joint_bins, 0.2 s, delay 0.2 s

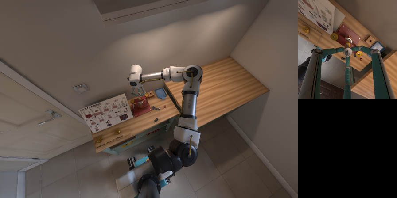R joints 115 40 -123 106 104 -70 143, 578 -204 299, 0 -1 -100, 9 -100 0, 26, tips 0 -19 198, 18 10 199, -15 10 198. Torso joints 464. Camera 40 -39 1211, 44 -21 -87, -44 -90 0

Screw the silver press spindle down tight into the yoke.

124 130 134 128 125 124 69 43 128 125 129 132 130 129 125 130 129 128
